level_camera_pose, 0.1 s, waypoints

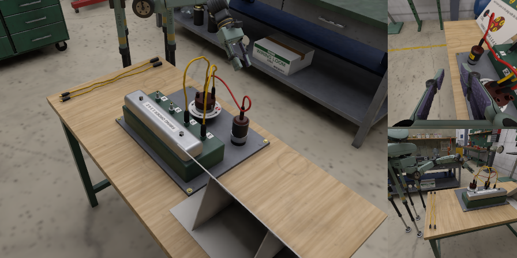R 190 645 1088, 39 65 -65, -86 0 -51, 36. Base. Camera 864, 1 67 74, 100 -1 0
R548661522539565435414500449036 B500500500

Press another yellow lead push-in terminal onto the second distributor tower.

R548661525540567437416500446036 B500499500
